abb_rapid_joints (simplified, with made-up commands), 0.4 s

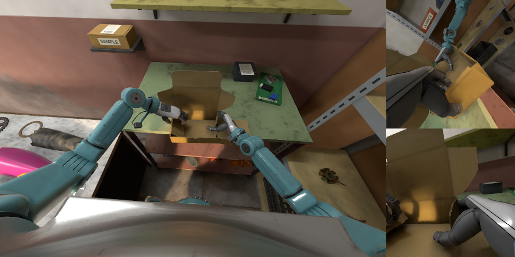R joints 16 23 -33 93 38 -14 41, 523 -59 815, 27 79 -54, 95 -14 27, 56, tips 26 13 124, 21 84 125, 4 84 125. L joints 34 26 -29 98 66 -73 -57, 489 107 845, 20 -11 -97, -9 99 -13, 41, tips 16 -20 124, 21 -74 125, 4 -77 125. Torso joints 298. Base. Head 4 57. Camera 140 5 1340, 54 4 -84, 7 -100 0
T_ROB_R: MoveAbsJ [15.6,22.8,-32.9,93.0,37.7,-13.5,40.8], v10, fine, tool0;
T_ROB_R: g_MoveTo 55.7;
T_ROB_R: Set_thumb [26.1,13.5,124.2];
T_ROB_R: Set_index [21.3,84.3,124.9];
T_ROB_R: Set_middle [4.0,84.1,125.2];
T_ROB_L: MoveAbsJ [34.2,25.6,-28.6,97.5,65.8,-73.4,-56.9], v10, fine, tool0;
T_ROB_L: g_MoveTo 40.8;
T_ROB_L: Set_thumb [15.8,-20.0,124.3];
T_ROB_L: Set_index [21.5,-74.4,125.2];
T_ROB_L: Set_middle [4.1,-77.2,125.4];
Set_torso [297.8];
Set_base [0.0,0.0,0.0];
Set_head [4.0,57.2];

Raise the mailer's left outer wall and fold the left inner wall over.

T_ROB_R: MoveAbsJ [15.9,22.8,-33.6,92.0,37.6,-13.1,40.2], v20, fine, tool0;
T_ROB_R: g_MoveTo 60.9;
T_ROB_R: Set_thumb [15.3,8.1,124.6];
T_ROB_R: Set_index [21.5,83.2,125.0];
T_ROB_R: Set_middle [4.0,83.5,125.2];
T_ROB_L: MoveAbsJ [34.8,25.7,-32.2,97.9,58.4,-72.6,-56.6], v40, fine, tool0;
T_ROB_L: g_MoveTo 31.5;
T_ROB_L: Set_thumb [14.8,-25.0,123.3];
T_ROB_L: Set_index [20.5,-69.4,124.2];
T_ROB_L: Set_middle [4.1,-73.2,124.4];
Set_base [0.1,-0.1,0.0];
